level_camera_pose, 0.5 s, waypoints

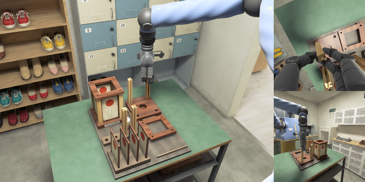R 64 701 1024, 2 100 -2, -1 -2 -100, 2, tips 0 -15 176, 15 18 178, -15 0 173. Base. Camera 880, 1 61 79, 100 -2 0
R516675506502600498499498400002t500500500i500500500m500500500 B500500500

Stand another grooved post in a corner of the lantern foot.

R517677510501600491501491400000t500512495i500482493m500499500
